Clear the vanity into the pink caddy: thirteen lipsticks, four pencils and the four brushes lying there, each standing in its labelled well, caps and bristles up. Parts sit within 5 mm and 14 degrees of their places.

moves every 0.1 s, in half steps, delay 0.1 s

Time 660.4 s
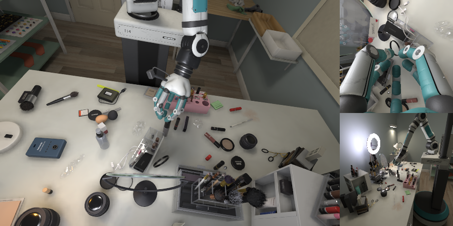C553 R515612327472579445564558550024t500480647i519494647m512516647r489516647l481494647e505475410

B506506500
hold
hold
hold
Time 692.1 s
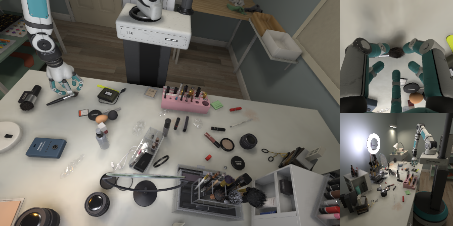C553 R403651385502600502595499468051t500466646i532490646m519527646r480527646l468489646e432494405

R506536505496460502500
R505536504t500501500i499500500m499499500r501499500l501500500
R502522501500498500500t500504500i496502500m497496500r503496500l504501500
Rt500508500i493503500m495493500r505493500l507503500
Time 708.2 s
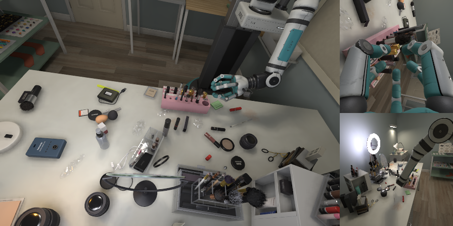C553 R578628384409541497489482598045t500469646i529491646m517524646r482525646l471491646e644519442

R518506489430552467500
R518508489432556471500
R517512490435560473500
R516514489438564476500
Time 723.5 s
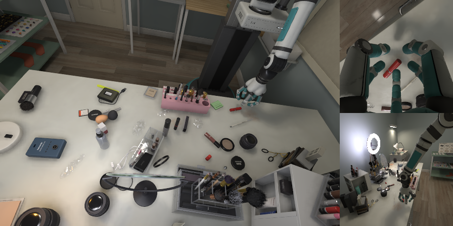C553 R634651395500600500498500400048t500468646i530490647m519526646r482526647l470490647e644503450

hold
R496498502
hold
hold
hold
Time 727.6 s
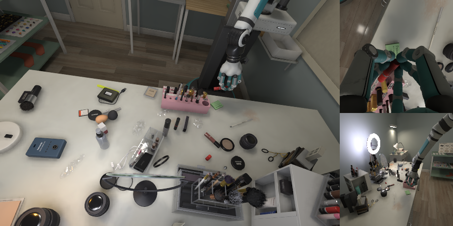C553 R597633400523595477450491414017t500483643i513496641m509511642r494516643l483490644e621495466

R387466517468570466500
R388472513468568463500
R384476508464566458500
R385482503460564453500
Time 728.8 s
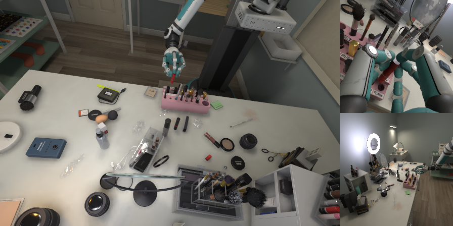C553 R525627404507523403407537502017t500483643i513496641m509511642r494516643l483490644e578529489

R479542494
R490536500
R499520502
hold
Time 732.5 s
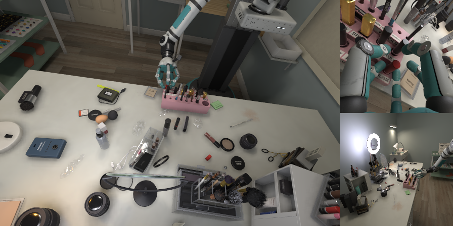C553 R521646404507543410406533509045t500470647i529491647m517524647r482525647l471490647e576541487

hold
hold
R504496501
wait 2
R503498502
hold
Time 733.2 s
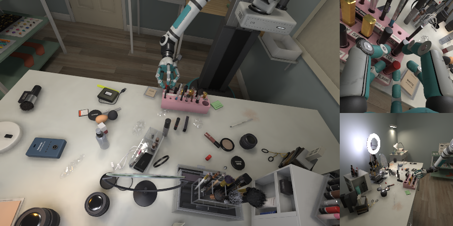C553 R521646404507543410406533509045t500470647i529491647m517524647r482525647l471490647e577540487

R502494504
R502484517
R504472528
R520466530
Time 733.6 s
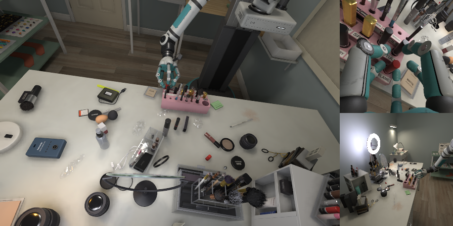C553 R521645406507543410406533509045t500470647i529491647m517524647r482525647l471490647e576539488

R541466526t500502500i498500500m499498500r501498500l502501500
R568466519503498500500t500506500i495501500m497495500r503496500l505502500
R592468511504494498500r503496500
R607474498512488494500t500505500i495502500r503496500l505502500
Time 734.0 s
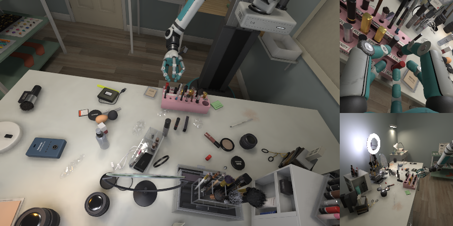C553 R530638411507544410406533509041t500472647i527491647m517523647r483524647l472491647e579526490

R615480487523480490500t500503498i496502498m497496498r502496498l505501498
R619482482534474491500t500507497i491503496m494492496r505492496l509503496
R617486478543468492500t500500501i499500500m499500500r501499500l501500500
R617492468553464500500t500498501m501502501
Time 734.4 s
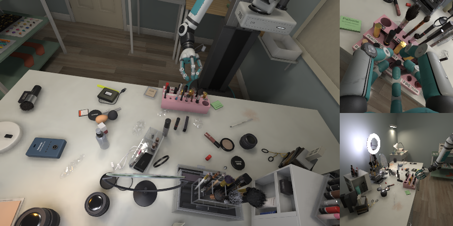C553 R558633409523560424407537501024t500480645i519494644m511515645r488517644l481494644e592507483

R612500457557460508500
R607508445550458517500
R599516435540458523500
R597522431533458522500
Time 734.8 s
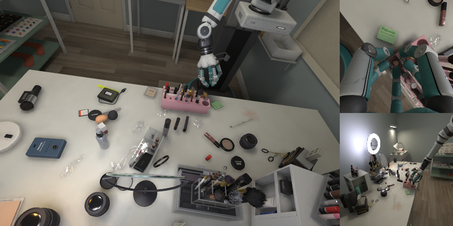C553 R580635402534583457406533489030t500476646i522493646m513518646r487519646l478493646e604502472

R596528429526460522500
R596530429520462523500
R596530432516462525500
R598530433514462525500
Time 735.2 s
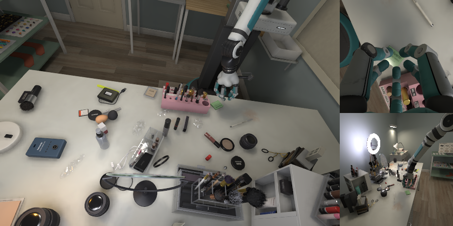C553 R601641387527595486408521466030t500476646i522493646m513518646r487519646l478493646e619507457

R598530436509464524500
R596528442506468525500
R589522449505472524500
R570516460501478518500
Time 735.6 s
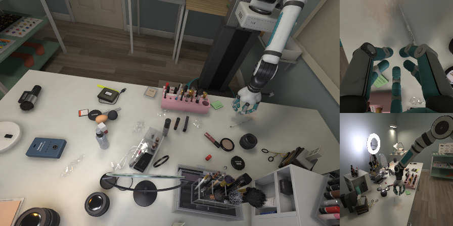C553 R625649371508600500419506441030t500476646i522493646m513518646r487519646l478493646e639518443

R548510473499486512500
R522502487498492506500
hold
R498498503
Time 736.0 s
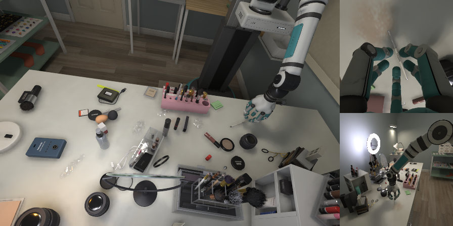C553 R634651366499600500425500434030t500476646i522493646m513518646r487519646l478493646e645520441

hold
hold
hold
R498498503
R496498502
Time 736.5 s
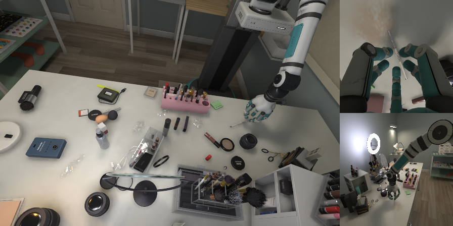C553 R633651366499600500425500434030t500476646i522493646m513518646r487519646l478493646e645520441

hold
hold
hold
R501510508501502498500
R504520515501504498500
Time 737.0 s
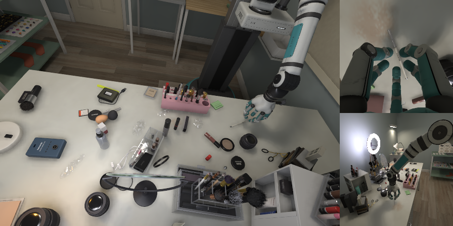C553 R633651366499600500425500434030t500476646i522493646m513518646r487519646l478493646e644520441

R503530512
R501536506498502499500
R500536503
R500528503
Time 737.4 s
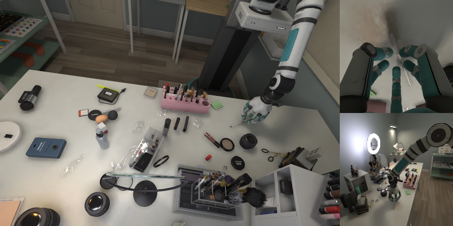C553 R634658368500600501424501435030t500476646i522493646m513518646r487519646l478493646e644524440

R499514502
Rt500501501i499501501m500500501r500500501l501500501
Rt500504501i496502501m498497501r502497501l504501501
Rt500508500i493503500m496494500r504494500l507503500
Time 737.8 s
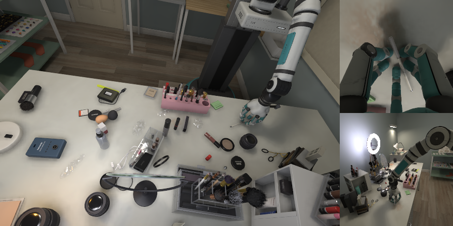C553 R634661368501600500424500435030t500477646i521493646m513518646r487518646l478493646e644526439

Rt500506500i495502500m497496500r506492500l505502500
Rt500505500i495502500m497496500r503496500l505502500
Rt500505500i498501500m497496500r503497500l504501500
Rt500502499i498501499m499498499r501499499l502501499
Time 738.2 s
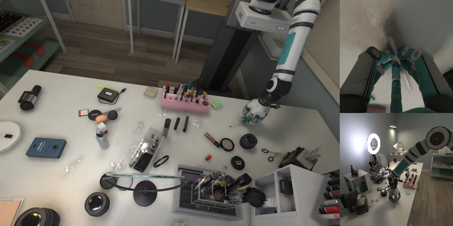C553 R634661368501600500424500435016t500484647i516495647m510514647r491512647l484495647e644526439

Rt500504497i494502496m497495496r504495496l505502496
Rt500504497i493502496m496495496r505494496l505502496
Rt500505498i493502497m496494497l505502498
hold
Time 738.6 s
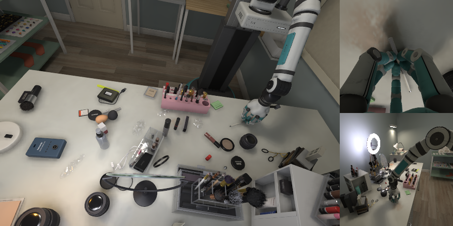C553 R634661368501600500424501435010t500486645i513496645m508511645r492509645l489496644e644526439

hold
hold
R499488504
R500466503
R514452501i494501497l503501498
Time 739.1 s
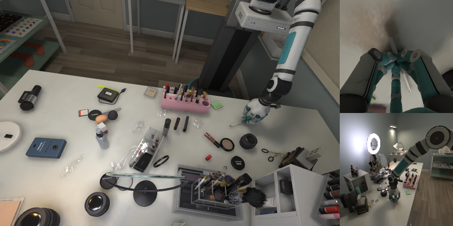C553 R634659368501600500424501435009t500487645i513497646m508510645r492509645l490496645e644525439

R533450502500500497500
R567452508502502491500r504496497
R594454511502502484500t500504498i493501496m496495496r505495496l504502497
R608456513502502477500t500505497i492502495m495494495r506494495l505502496
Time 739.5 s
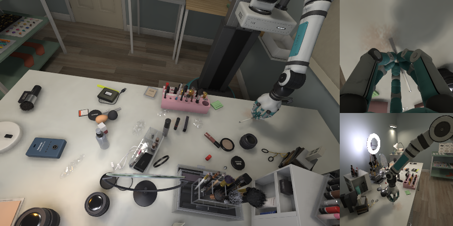C553 R645649369505600501423504436009t500487646i513497646m508510645r492509645l490496645e648517442

R610456513502502471500i491502495l506502496
R610454513502502467500
R609450512502502464500
R608446509499502464500
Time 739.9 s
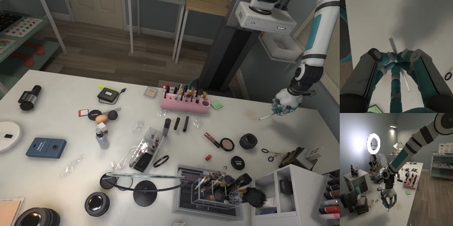C553 R670639371526596502425522438008t500488645i512497645m508510645r493508645l490496644e654510445

R605442507498502463500
R604438505496502462500
R599434502495502464500
R593432503495502464500
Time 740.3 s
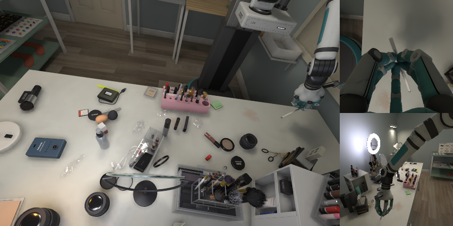C553 R695626373551586500432540438008t500488645i512497645m508510645r493508645l490496644e659504448

R584434501494504465500
R563446500493504472500
R543460500494502481500
R520478500498500489500
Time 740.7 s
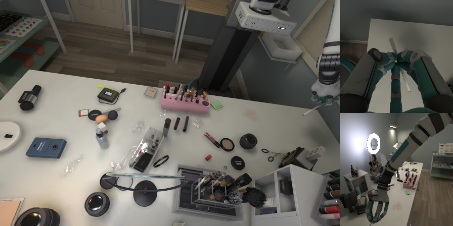C553 R712613372568573495441551437008t500488645i512497645m508510645r493508645l490496644e662500452

R504492501
hold
R498498503498500499500
hold
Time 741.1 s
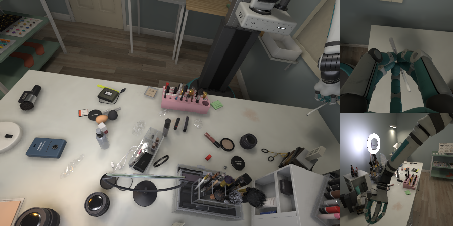C553 R714612372570571495442552437008t500488645i512497645m508510645r493508645l490496644e663500452

hold
hold
B500499500
B500496500
B501491500
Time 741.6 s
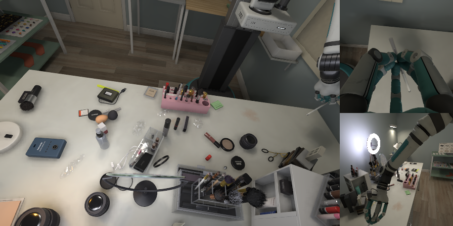C553 R714612372570571494442552437008t500488645i512498645m508510645r493508645l490496644e663500452

B501485500
B501479500
B502474500
Rl505503497 B502470500
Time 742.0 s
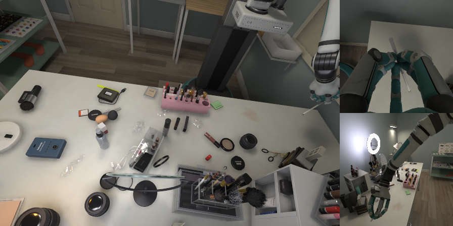C553 R706612372570571494443552437008t500488645i512498645m508510645r492508645l490496644e656500452

B503466500
B503461500
B503457500
B503453500
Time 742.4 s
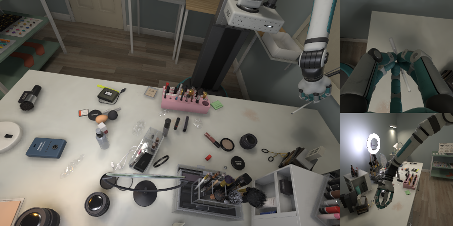C553 R690612372570571495442552437008t500488645i512498645m508510645r492508645l490496644e641500452

B503449500
B504445500
B504442500
B504439501
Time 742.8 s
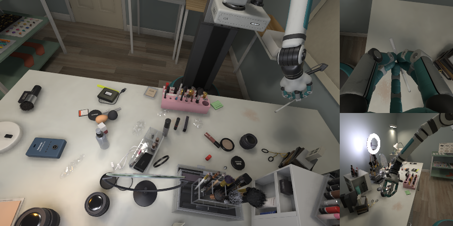C553 R666612372570571494443552437008t500488645i512498645m508510645r492508645l490496644e619499452

B505436501
B505434500
B505432500
B505430500
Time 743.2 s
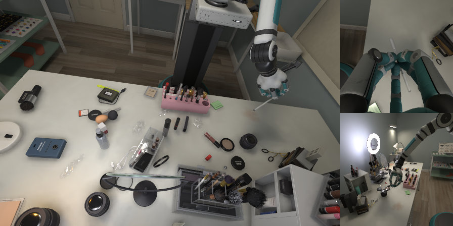C553 R638612372570571495443552437008t500488645i512498645m508510645r492508645l490496644e591500451

B505429500
B505428500
B505428500
B505427500
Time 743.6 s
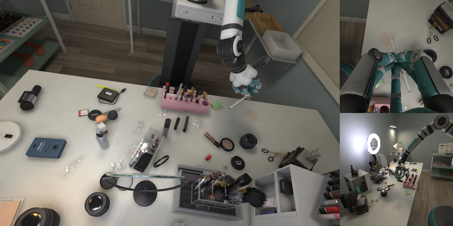C553 R606612371570571495443552437008t500488645i512498645m508510645r492508645l490496644e559500451

B505427500
B505428500
B504430500
B504431501
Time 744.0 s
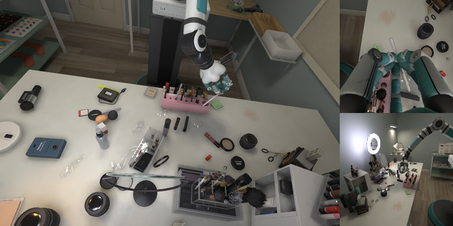C553 R573612371571571495443552437008t500488645i512498645m508510645r492508645l490496644e526500451

B505432501
B505434500
R497498500 B504437500
B504439500
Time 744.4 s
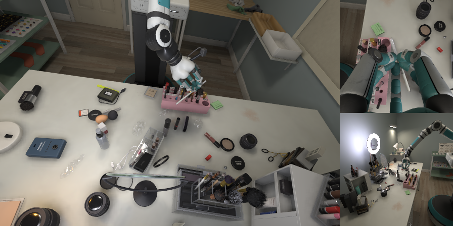C553 R544612371571571495443552437008t500488645i512498645m508510645r492508645l490496644e496500450

B504442500
B504446500
B504450500
B503453500
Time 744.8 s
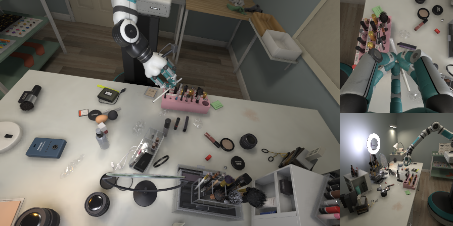C553 R518612371571571495443552437008t500488645i512498645m508510645r492508645l490496644e470500450

B503457500
B503462500
B502467500
B502471500
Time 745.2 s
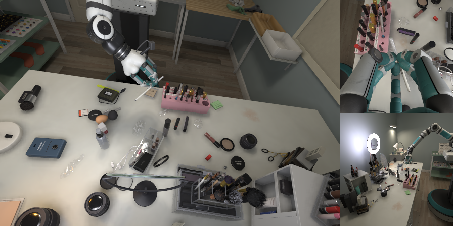C553 R500612370571571495443552437008t500488645i512498645m508510645r492508645l490496644e451500450

B502476500
B501481500
B501486500
B501491500
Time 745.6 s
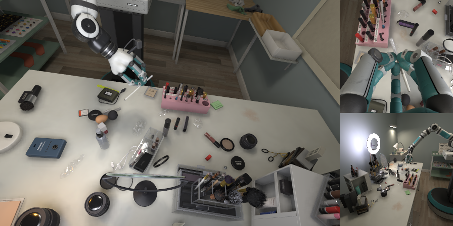C553 R489612370571571495443552437008t500488645i512498645m508510645r492508645l490496644e438500450

hold
hold
hold
hold
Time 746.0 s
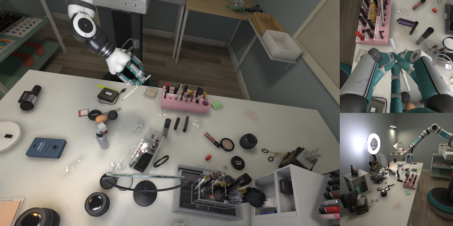C553 R489612370570571495443552437008t500488645i512498645m508510645r492508645l490496644e437500450

hold
hold
hold
hold
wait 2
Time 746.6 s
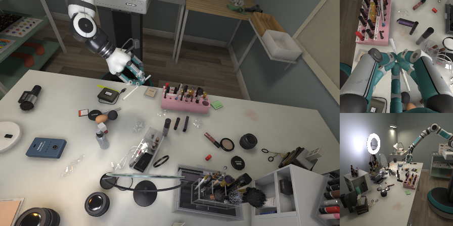C553 R489612370570571495443552437008t500488645i512498645m508510645r492508645l490496644e437500450

hold
R515496504496512485500
R534494505494524468500
R555498507503532452500
R577502508514532438500
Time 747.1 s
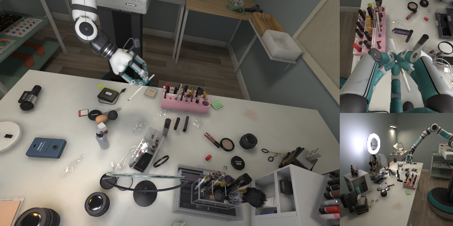C553 R494611370580558485445561443008t500488645i512498645m508510645r492508645l490496644e438499450

R598504516527522428500
R607502531534510425500
R594504545525502444500
R569510555512500467500
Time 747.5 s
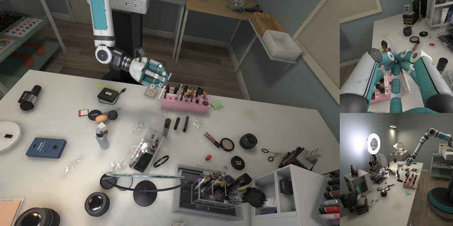C553 R516611375597517480477591466008t500488645i512498645m508510645r492508645l490496644e444513442

R541518546505500484500
R517524528
R504516511
hold
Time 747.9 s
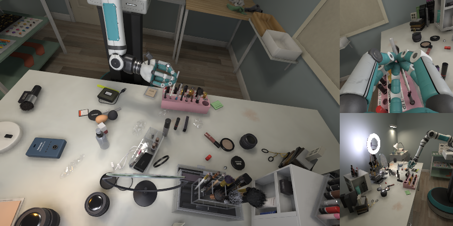C553 R524615382598508480487594469008t500488645i512498645m508510645r492508645l490496644e451519441

hold
hold
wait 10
R500506503
R505514504501498498500
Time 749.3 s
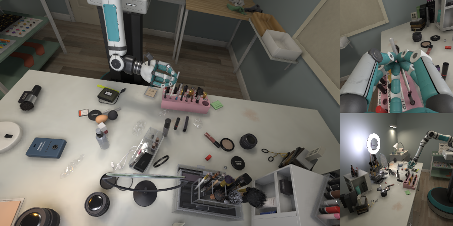C553 R525615382598507481487594469008t500488645i512498645m508510645r492508645l490496644e451520440

R503514502
R500508503500500500500
R498506503
R499508502
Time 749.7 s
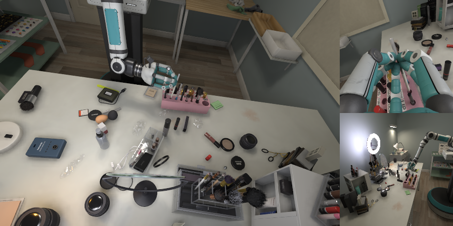C553 R525618383598507481487594469008t500488645i512498645m508510645r492508645l490496644e452523439

R499510502
R499510502
hold
R498500503
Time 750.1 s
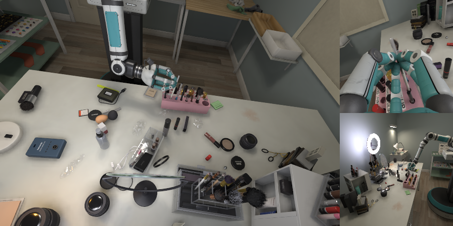C553 R525621383598507481487594469008t500488645i512498645m508510645r492508645l490496644e452525439

hold
hold
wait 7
R499502502500500503500
R499508502502500507500
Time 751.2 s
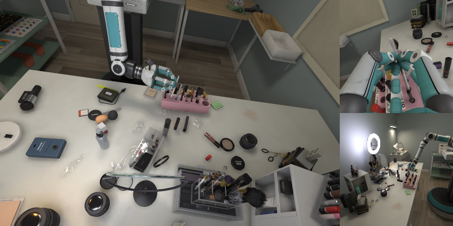C553 R525621383598508481487594469008t500488645i512498645m508510645r492508645l490496644e452525439

R495510504501500508500
R490514503502500511500
R488518503504500515500r506495496
R489522504504500518500
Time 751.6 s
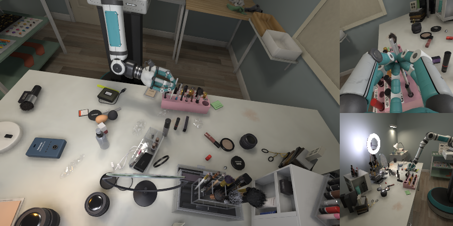C553 R524625383597515482480593471008t500488645i512498645m508510645r492508645l490496644e452524439

R493524502502500517500
R499524502502500511500
R499514502501500506500
R499504502
